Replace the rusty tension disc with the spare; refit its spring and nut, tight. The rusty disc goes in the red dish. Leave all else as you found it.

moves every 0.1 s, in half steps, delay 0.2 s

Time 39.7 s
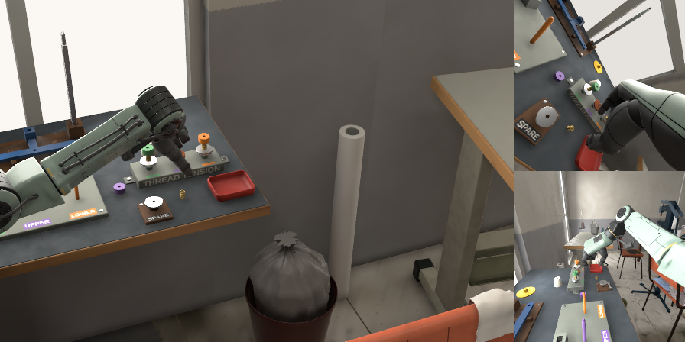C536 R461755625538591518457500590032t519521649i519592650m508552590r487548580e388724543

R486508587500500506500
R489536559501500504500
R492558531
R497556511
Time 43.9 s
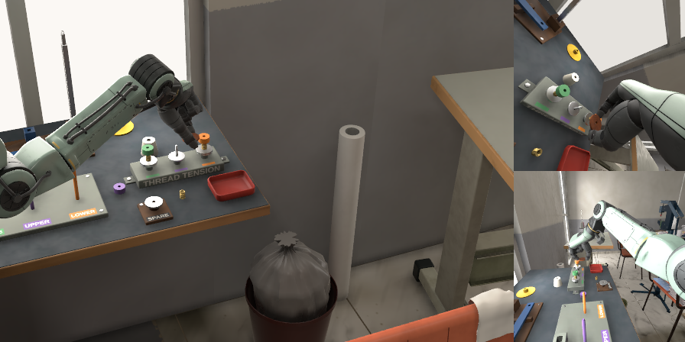C536 R468754637544590503491501600018t519530648i520581650m508554576r487552567e389722550

R535502484498536492500
R533504485498534492500
R533506485497534490500
R531508486497534490500
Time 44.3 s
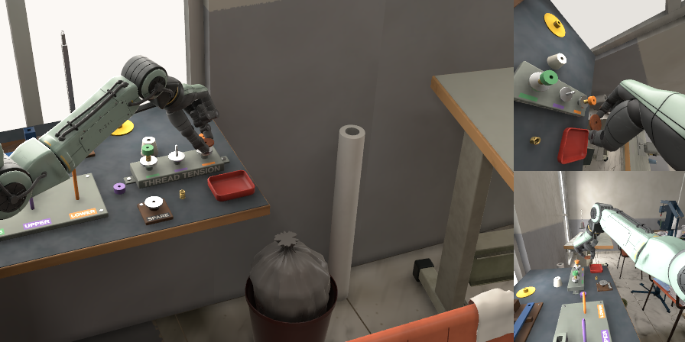C536 R475754633548588491515502599018t519530648i520581650m508554576r487552567e388722550

R530508488499534490500
R528512488499536490500
R526520489498534492500
R524540489498520494500
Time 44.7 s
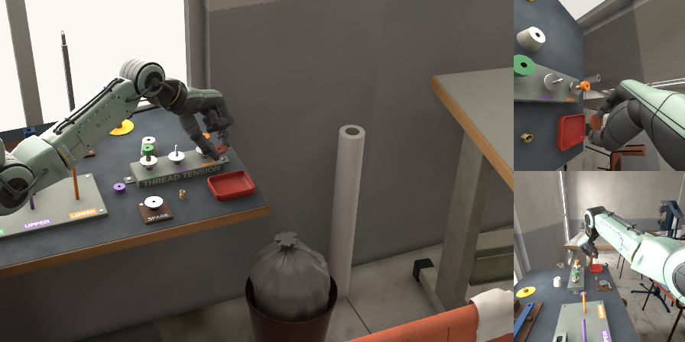C536 R483755629549584477541501591018t519530648i520581650m508554576r487552567e389722552

R524556488499508496500
R514552490
R503538497
R500522500
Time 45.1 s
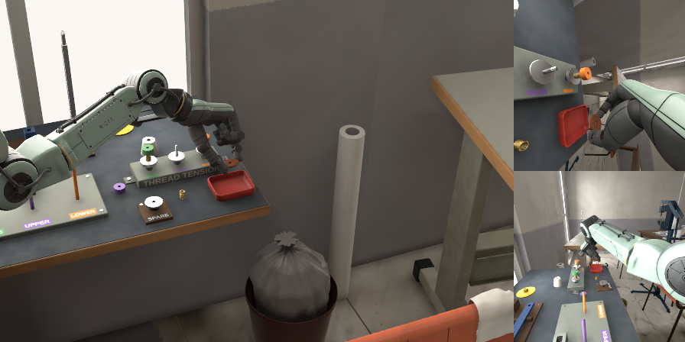C536 R489765626548582468556500583018t519530648i520581650m508554576r487552567e390721554

hold
hold
hold
R498510499
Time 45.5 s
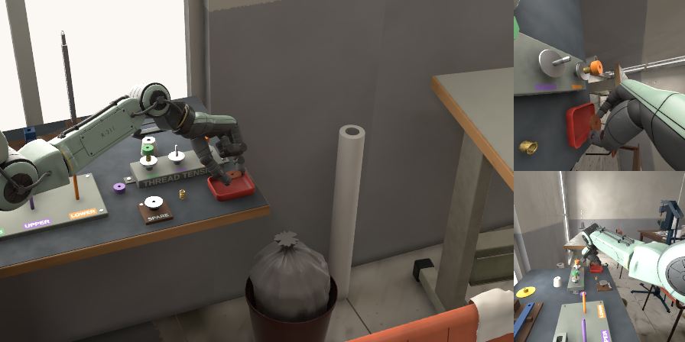C536 R489769626548582468556500583018t519530648i520581650m508554576r487552567e390721554

R498522501
R500524500
R501520502
R500518500
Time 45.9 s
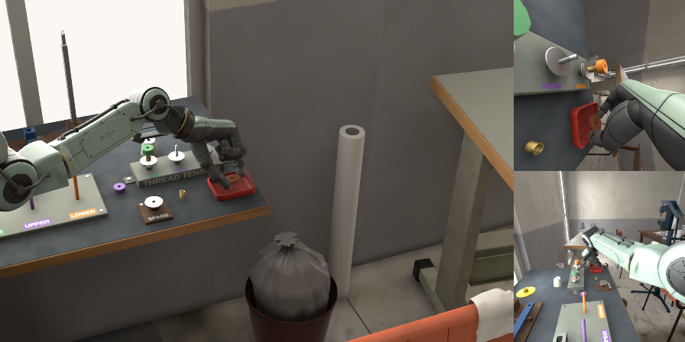C536 R489772626548582468556500583018t519530648i520581650m508554576r487552567e390721554

R500514500
hold
hold
hold
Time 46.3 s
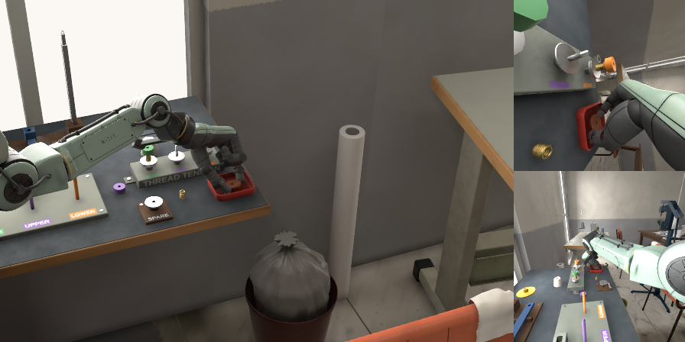C536 R489776626548582468556500583018t519530648i520581650m508554576r487552567e390721554

hold
Rt501505499i501494499
Rt500501500i500499500
Rt500499500i500501500
hold
Rt500499500i500501500
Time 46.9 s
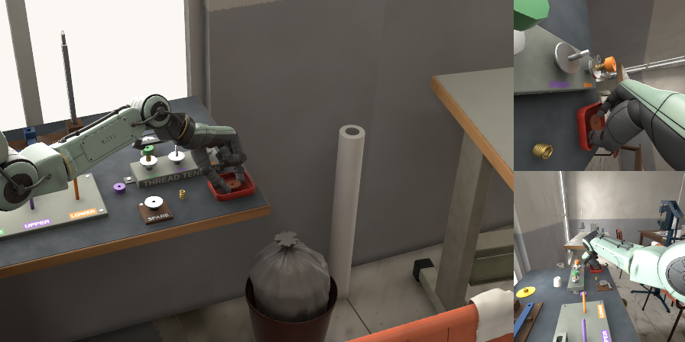C536 R489776626548582468556500583019t520529649i520582650m508554576r487552567e390721554

Rt500499500i500501500
Rt500496500i500505500m500499505r500498504
Rm500499507r500497507
Rm500500507r500497508
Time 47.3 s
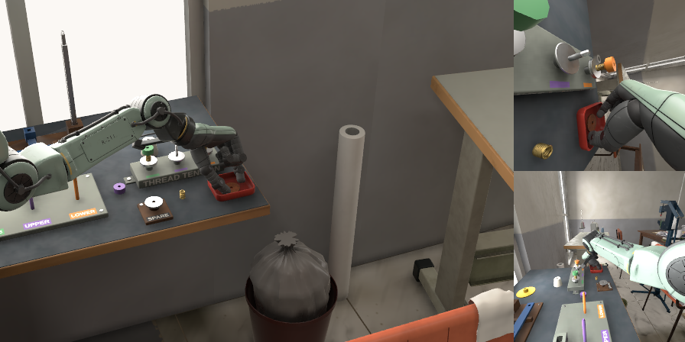C536 R489776626548582468556500583021t519528649i520583650m508554576r487552567e390721554

Rm500500507r500499507
R500492500m500500506r500499505
R500478500m500499505
R498458499m500500502r500500502
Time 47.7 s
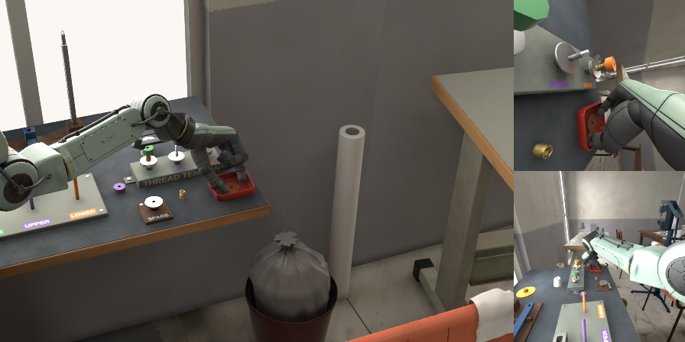C536 R489776626548582468556500583026t519525649i520588650m508553585r487549577e390721554

R491438496m500500502
R481440491501494502500
R471458483500482506500
R463474477500472508500
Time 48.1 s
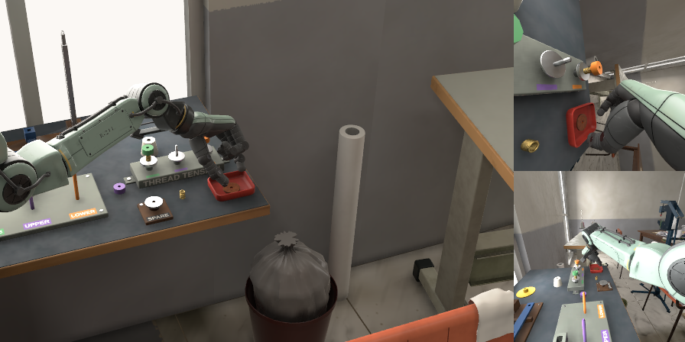C536 R488767626548582468556499583026t519525649i520588650m508552589r487548579e389721553

R458484474502466508500
R454494473502466508500
R451498472500466508500
R451500470501464510500
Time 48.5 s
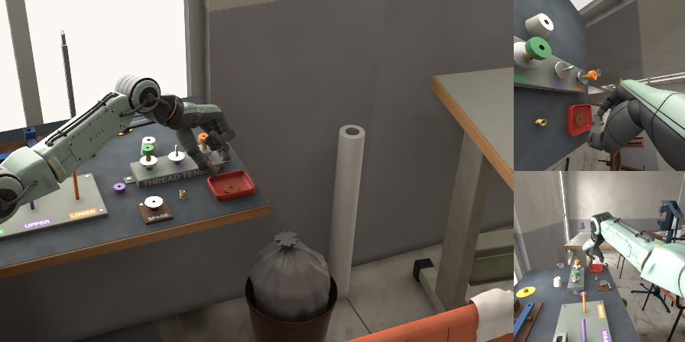C536 R479759621549585481535501594026t519525649i520588650m508553590r487549579e382725543

R449502470501464510500
R449502470501464510500
R451502470501466510500
R451502470503466510500
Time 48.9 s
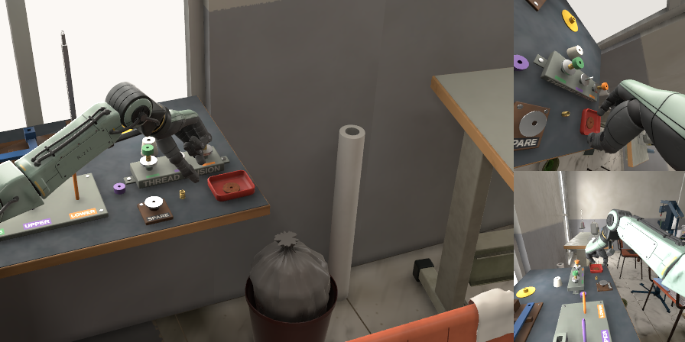C536 R469759616548587493512501599026t519525649i520588650m508553590r487549579e377726537

R451504472503464510500
R454504473501464510500
R455508472501466510500
R463510477500472508500
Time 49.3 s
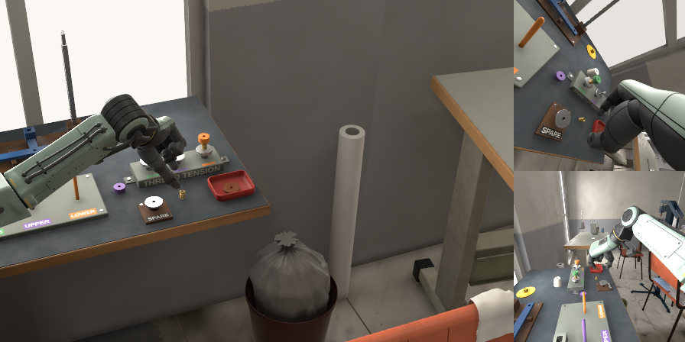C536 R457759611543590507485499599026t519525649i520588650m508553590r487549579e372726532

R473516482500482506500
R481516491499490504500
hold
hold
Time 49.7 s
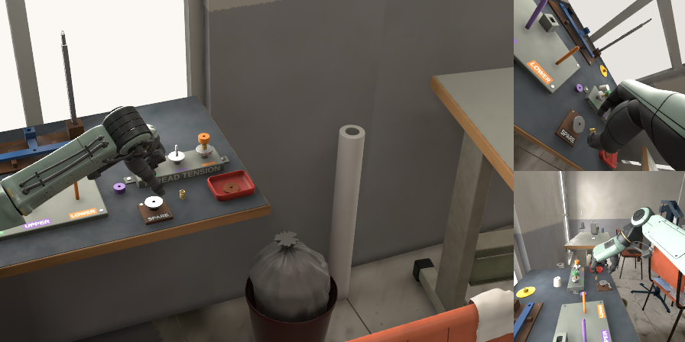C536 R449761606535592516464497593026t519525649i520588650m508553590r487549579e370727531

hold
R502508499t500496500i499503500
R502518499
R502524499
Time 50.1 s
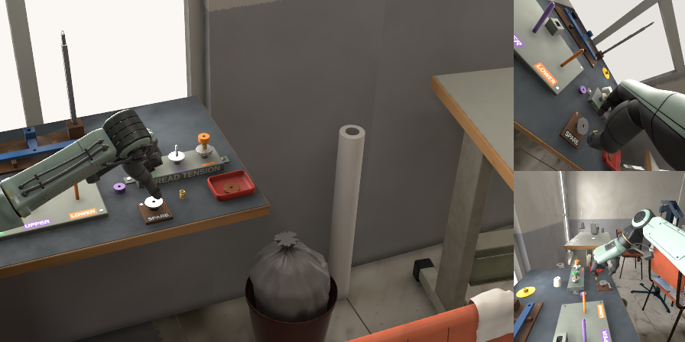C536 R447762606534593516463498593026t519525649i520588650m508553590r487549579e370727530

R502526501
R500528500
R500530500
R500526500
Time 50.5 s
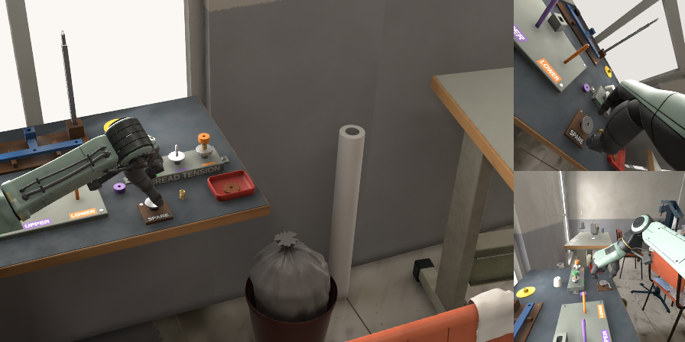C536 R448767606534593516463498593031t519521649i519591650m508553590r487549579e369727530

R500516500
R500508500
hold
hold
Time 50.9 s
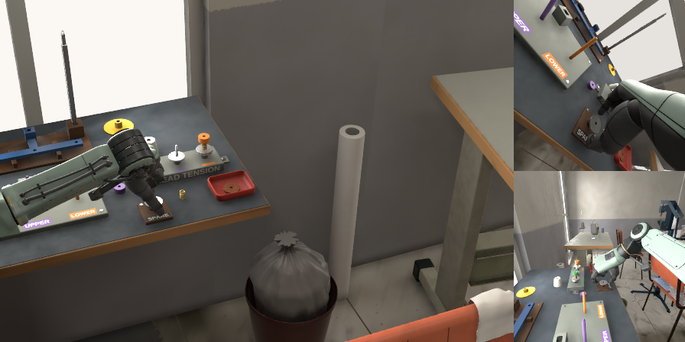C536 R448773606534593516463497593031t519521649i519591650m508553590r487549579e369727530

hold
Rt500504500i500495500
Rt500506500i500494500
Ri500494500
Rt500504500i501493500
Rt500504500i501493500
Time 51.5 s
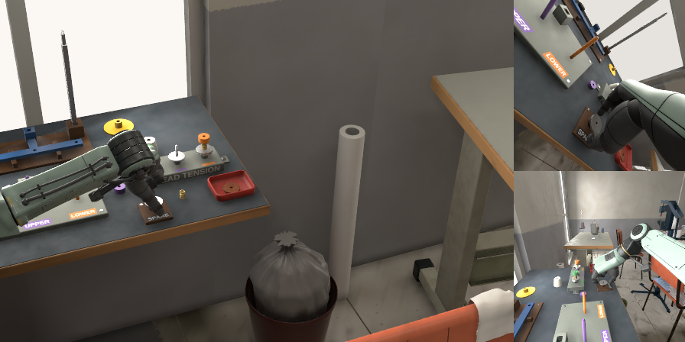C536 R448773606534593516463498593025t519526649i519586650m508553590r487549579e369727530

Ri501493500
Rt500501500i500497499
Rt501506499i501493498m500500498r500500499
Rt501512498i501489497m500499496r500500496
